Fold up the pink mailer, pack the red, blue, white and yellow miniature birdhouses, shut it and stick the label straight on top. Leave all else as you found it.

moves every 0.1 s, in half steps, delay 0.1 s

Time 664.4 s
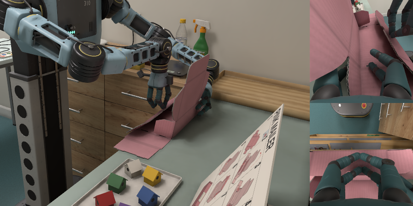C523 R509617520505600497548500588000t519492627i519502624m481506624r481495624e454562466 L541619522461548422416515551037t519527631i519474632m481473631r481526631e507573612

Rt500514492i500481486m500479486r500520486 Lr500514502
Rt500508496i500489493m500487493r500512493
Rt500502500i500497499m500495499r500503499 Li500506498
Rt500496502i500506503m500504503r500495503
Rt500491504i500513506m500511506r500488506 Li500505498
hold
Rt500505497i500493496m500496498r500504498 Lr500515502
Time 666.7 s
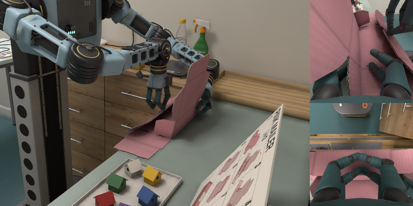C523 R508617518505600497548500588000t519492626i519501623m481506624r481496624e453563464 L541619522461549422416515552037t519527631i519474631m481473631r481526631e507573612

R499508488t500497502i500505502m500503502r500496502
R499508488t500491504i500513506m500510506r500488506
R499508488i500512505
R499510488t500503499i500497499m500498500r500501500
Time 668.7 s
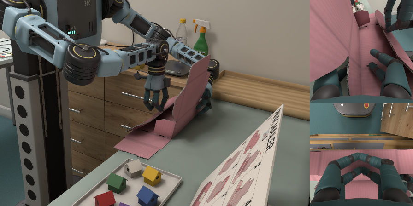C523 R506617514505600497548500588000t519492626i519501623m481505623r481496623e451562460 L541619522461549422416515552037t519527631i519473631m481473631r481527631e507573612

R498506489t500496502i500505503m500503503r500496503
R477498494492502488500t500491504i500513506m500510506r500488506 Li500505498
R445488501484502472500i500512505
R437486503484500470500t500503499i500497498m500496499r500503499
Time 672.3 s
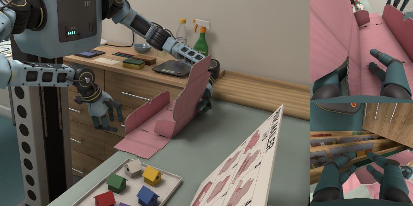C523 R470620486539585536533451581023t519481631i519520631m481520631r481480631e390553422 L541619521461549422416515552037t519527631i519473631m481473631r481527631e507573612

R552498456529494500500t500505500m500495500
R563496461531496503500t500503500i500496500m500496500r500504500
R568492483527498508500t500502500m500497500
R569488509518498512500r500504500e570510504
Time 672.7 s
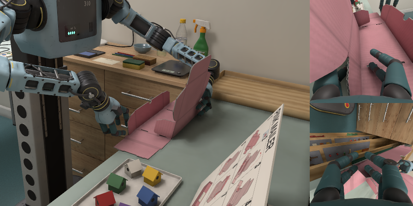C523 R479620480537578551531438572011t519487631i519514631m481514631r481485631e393553422 L541619521461549422416515552037t519527631i519473631m481473631r481527631e507573613

R559488538506500513500t500503499i500497499m500496499r500502499
R547492555494500513500t500507497i500491496m500492497r500508497
R537494567483502514500t500500501i500500501m500503501r500501500
R535492570477502516500t500498501i500502501r500500501
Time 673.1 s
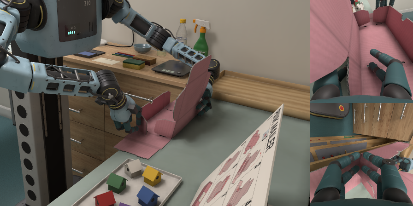C523 R488618487530580551535441572001t519491630i519508629m481506628r481490629e406554424 L541619521461549422416515552037t519527631i519473631m481473631r481527631e507572612

R534492573474502515500m500510504
R532492570473502513500m500509503 Lr500513502
R522494550479500509500
R512496528m500505502
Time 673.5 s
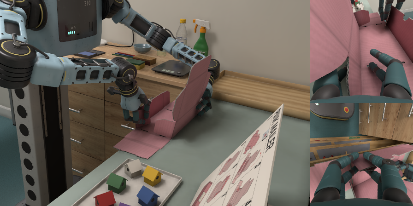C523 R492617497524588540540453579008t519488631i519512631m481514631r481488631e419554427 L541619521460549422416515552037t519527631i519473631m481473631r481527631e507572612

R504498509m500503501 Lr500513503
hold
Rm500501500
R499500496m500500499
R492498474496500498500m500499500 Lr500513502
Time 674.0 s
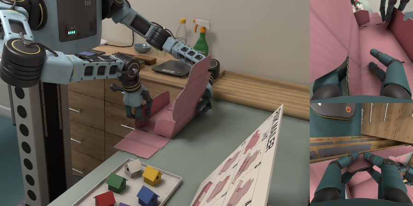C523 R493617499523590537540456580008t519487631i519512631m481516632r481488631e423554429 L541619522460549422416514552038t519527631i519473631m481473631r481527632e507572612

R481494450492502496500e460480476
R471492431490502492500m500498499
R463492423489502491500m500498499
R453496426483502489500m500498499
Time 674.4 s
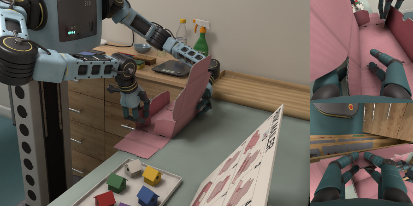C523 R491616492526590534540458581009t519487631i519513631m481515632r481488631e418552426 L541619522460549422416514552038t519527631i519473631m481473631r481527632e507572612

R443504430474502491500
R430516441463506491500m500499500
R417528452454508492500 Li500505499
R412534458447512492500
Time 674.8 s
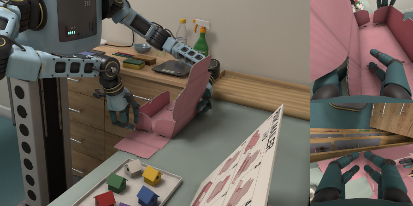C523 R482616480532592522539466586009t519487631i519513631m481513631r481488631e406549422 L541619522460549422416514552038t519527631i519473631m481473631r481527632e507572612

R413532464447512492500 Lr500513501
R440522475461510495500
hold
hold
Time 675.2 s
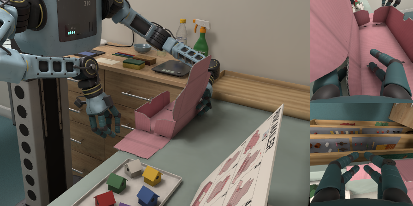C523 R468621473537593494543489590009t519487631i519513631m481513631r481488631e398551422 L541619521460549422416514552038t519527631i519473631m481473631r481527631e507572612

hold
hold
R502526506485502481500 L495520503497500492500
R506550513471504464500e524554518 L492518503494500487500
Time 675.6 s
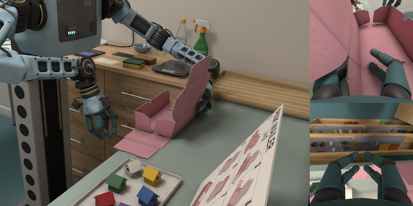C523 R467622472537592490544492589009t519487631i519513631m481513631r481488631e398551422 L541619521460549422416515552038t519527631i519473631m481473631r481527631e507573612

R508570519461508449500e536584532 L492516503492500481500
R513570520459508446500e541594543 L493516504492500481500
R530554509467506455500e537574538 L495518503
R545532492479500468500e528540524 L497518502496500491500
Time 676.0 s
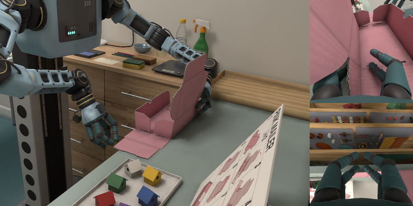C523 R469631473556579473546498589009t519487631i519513631m481513631r481488631e403562426 L540619522464549421417522551038t519527631i519473631m481473631r481527631e506573615

R545494477491486482500 Lr500513503
R534462468500470493500
R518440469510454501500
R508434476519446507500 Li500506499
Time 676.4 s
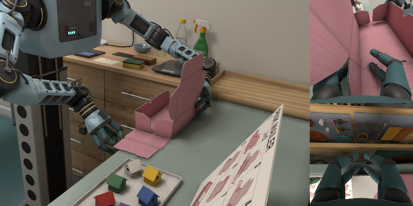C523 R475632471567567470541500591009t519487631i519513631m481513631r481488631e404564427 L540619522465549420417524551038t519527631i519473631m481473631r481526631e505573616

R507434486527444511500
R509436492532444512500
R513438501539448515500
R516438506543452517500
